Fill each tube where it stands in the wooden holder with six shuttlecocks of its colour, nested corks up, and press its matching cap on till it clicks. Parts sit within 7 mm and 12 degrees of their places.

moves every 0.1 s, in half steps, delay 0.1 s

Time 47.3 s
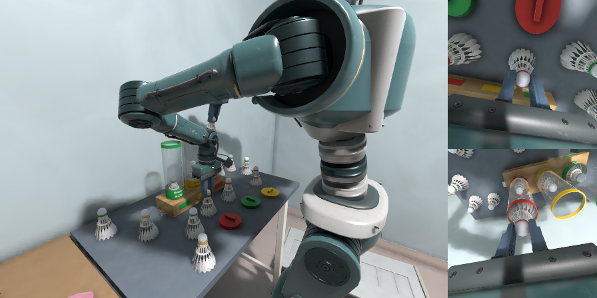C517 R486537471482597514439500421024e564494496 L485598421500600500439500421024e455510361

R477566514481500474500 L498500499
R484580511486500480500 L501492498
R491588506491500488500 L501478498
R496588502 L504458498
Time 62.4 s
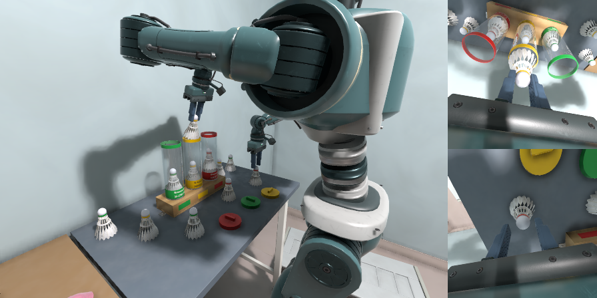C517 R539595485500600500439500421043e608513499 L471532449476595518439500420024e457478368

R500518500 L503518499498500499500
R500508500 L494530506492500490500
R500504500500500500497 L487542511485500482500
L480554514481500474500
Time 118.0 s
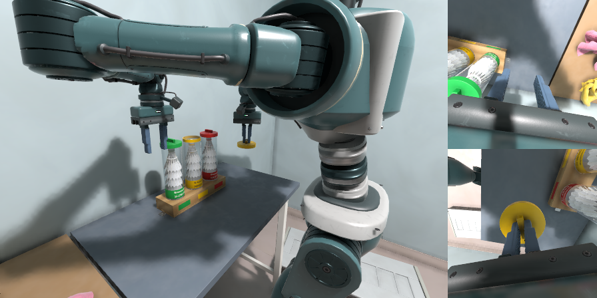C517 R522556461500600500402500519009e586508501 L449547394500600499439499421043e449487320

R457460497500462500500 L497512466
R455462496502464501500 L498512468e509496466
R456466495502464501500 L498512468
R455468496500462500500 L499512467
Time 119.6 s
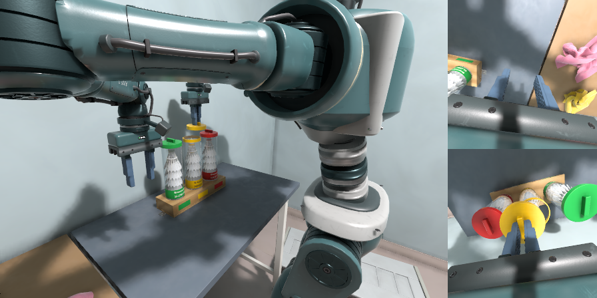C517 R469537457501600499438500421009e541495480 L448558366500600500440500420043e460492293

R465518500 L499508478
R490522501 L500506484
R499516502 L501502491
L499500497
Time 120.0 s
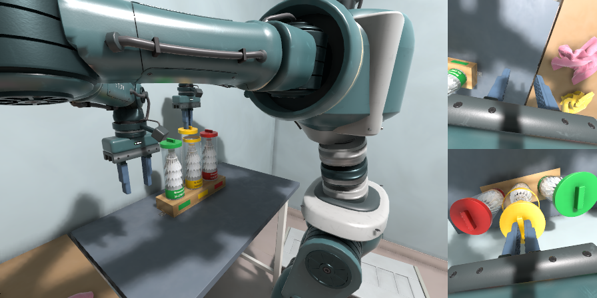C517 R463541457500600499439499421009e535495474 L448560361500600500440500420043e463492289

hold
hold
R514506488
R526512476
R523512481
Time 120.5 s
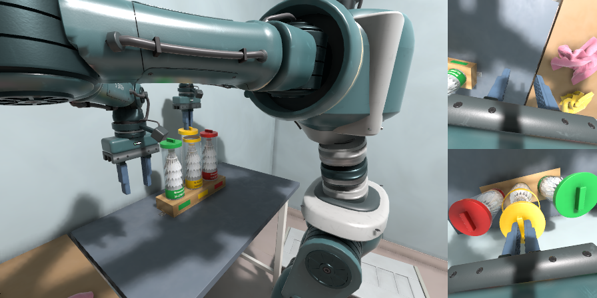C517 R464542455499600499439499421009e536496475 L447560361500600500440500420043e463492289

R511510490
R502510497
R500508500
R500508500
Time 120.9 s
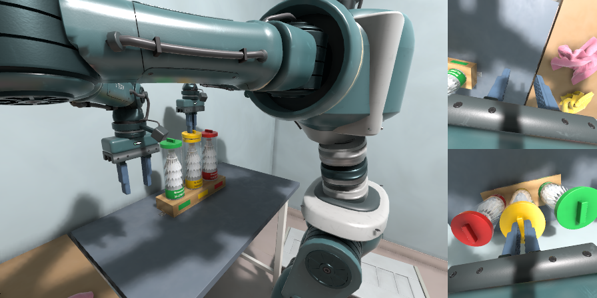C517 R467545453499600500439499421009e538498476 L447560361500600500440500420043e463492289

R500508500
R500506500
R500504500500500500507
hold
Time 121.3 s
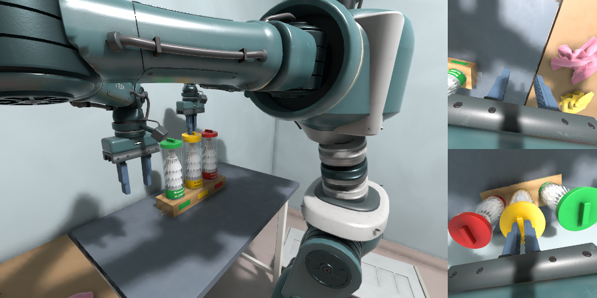C517 R467546453499600499439499421009e538499476 L447560361500600500440500420043e463492289

R500502500
hold
hold
R500502500
R500506500
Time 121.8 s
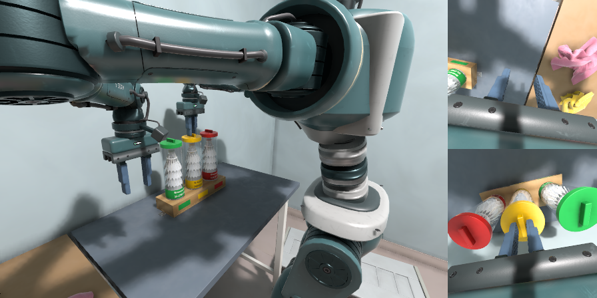C517 R467547453499600500439499421016e538499476 L447560361500600500440500420043e463492289

R500508500
R500508500
R500506500
hold
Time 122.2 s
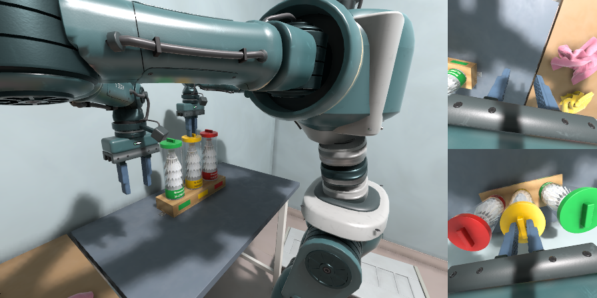C517 R467548453499600500439499421016e538500476 L447560361500600500440500420043e463492289

hold
R500512500
R500522500
R500528500
R500534500
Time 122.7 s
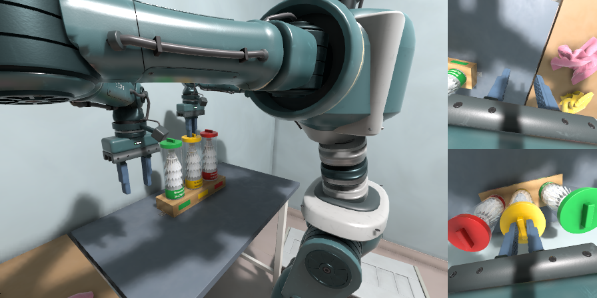C517 R467548453499600500439499421016e538500476 L448560361500600500440500420043e463492289

R502536501
R500538500
hold
R502536501
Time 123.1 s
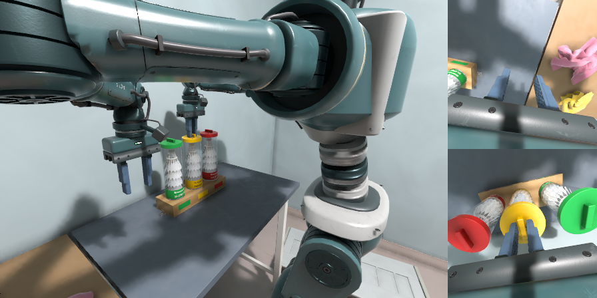C517 R467549453499600500439499421016e538500476 L448560361499600500440499420043e463492289

R502528501
R499520502
R499512502
R500506500
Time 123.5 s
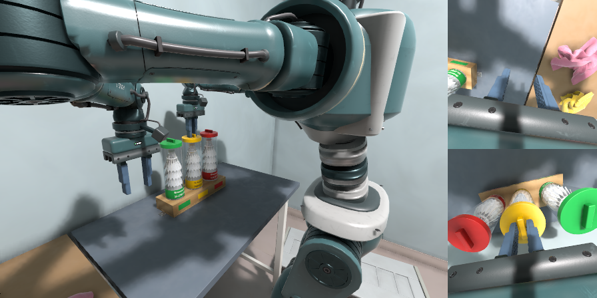C517 R467549453499600500439499421016e538500476 L448560361500600500440499420043e463492289

R500504500
hold
hold
R500498500500500500506
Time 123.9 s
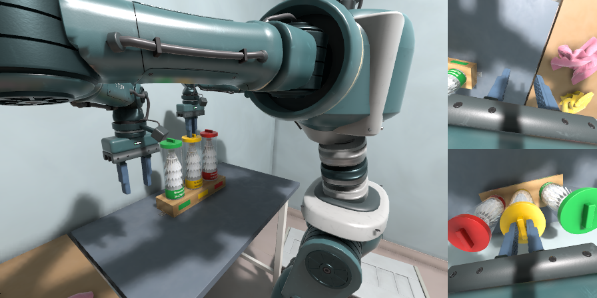C517 R467549453500600500439499421016e538500476 L447560361500600500440499420043e463492289

R500488500500500500514
R500470500
R503460502500500500517
R523466512
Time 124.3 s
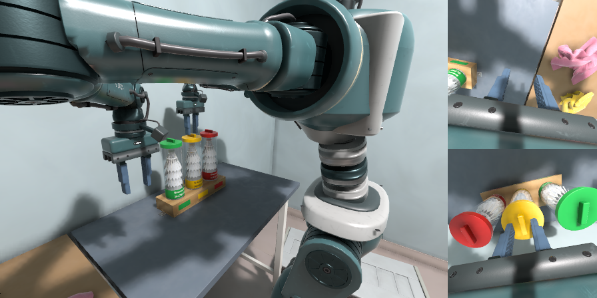C517 R467544453500600500439499421034e538498476 L447560361500600500440500420043e463492289

R543476521
R565488532
R577498539
R586506543
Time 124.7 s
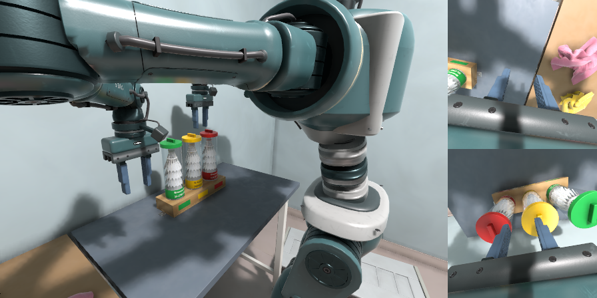C517 R478540458499600500439499421043e545496484 L447560361500600500440500420043e463492289

R590512545499498497500
R590518545
R589520542
R589522542
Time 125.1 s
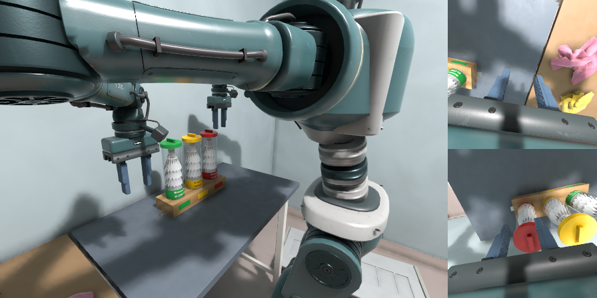C517 R497542468500600500440500420043e563499495 L447560361500600500440500420043e463492289

R588526544
R587526546
R586528543
R586528543
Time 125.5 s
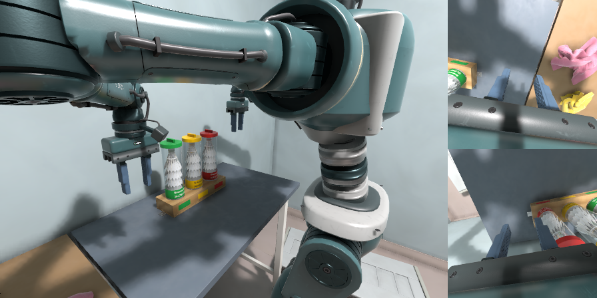C517 R517548478500600500440500420043e584501502 L447560361500600500440500420043e463492289

R586530543
R586530543
R585530542
R579528539
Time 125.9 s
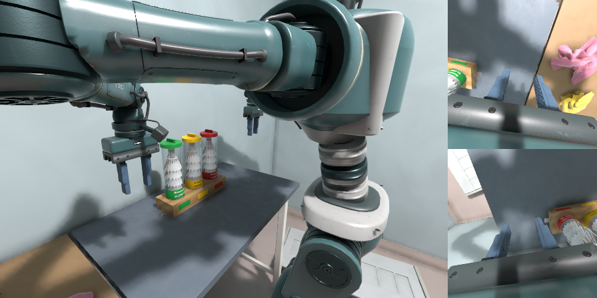C517 R536554487500600500439500420043e606501502 L447560361500600500440500420043e463492289

R572526536
R557522530
R541516520
R522508511
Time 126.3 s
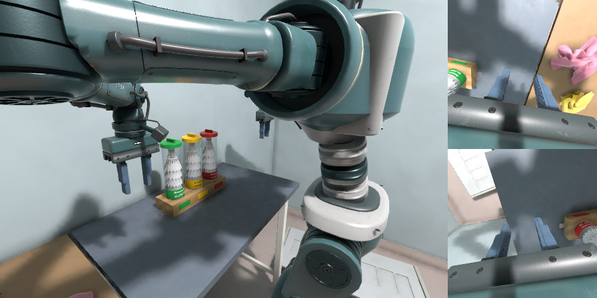C517 R550560494500600501440501420043e624499498 L447560361500600500440500420043e463492289

hold
hold
hold
hold
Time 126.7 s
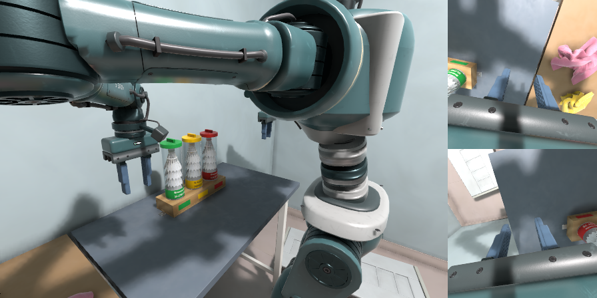C517 R552560495500600501440501420043e626498497 L447560361500600500440500420043e463492289

hold
R500500500
hold
hold
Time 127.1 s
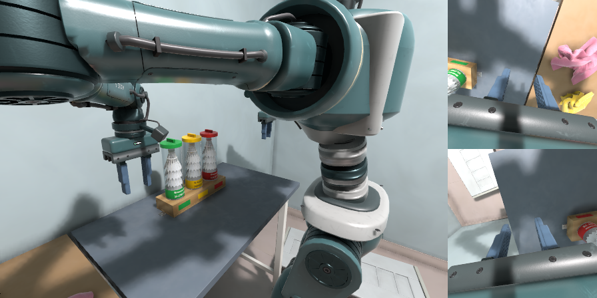C517 R552560495500600501440501420043e626498497 L447560361500600500440499420043e463492289

done
